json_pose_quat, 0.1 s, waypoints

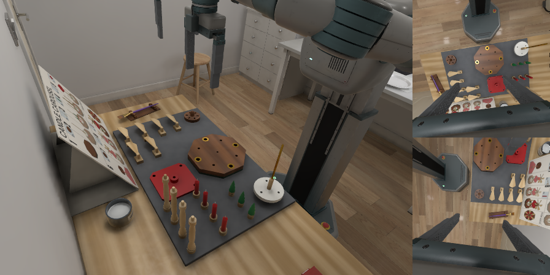R 525 -360 344, 0 0 -100, 100 -6 0, 128. L 590 -88 311, 0 0 -100, 0 100 0, 128. Base. Camera 952 495 622, -44 -65 -62, -85 52 6
{"right": {"position": [0.525, -0.360, 0.344], "rotation": [0.002, -0.729, -0.685, -0.001], "gripper": 0.128}, "left": {"position": [0.590, -0.088, 0.311], "rotation": [0.001, 0.000, -1.000, -0.001], "gripper": 0.128}, "base": [0.000, 0.000, 0.000]}

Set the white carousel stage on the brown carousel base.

{"right": {"position": [0.526, -0.360, 0.343]}, "left": {"position": [0.588, -0.084, 0.310], "rotation": [0.000, 0.000, -1.000, -0.001]}}
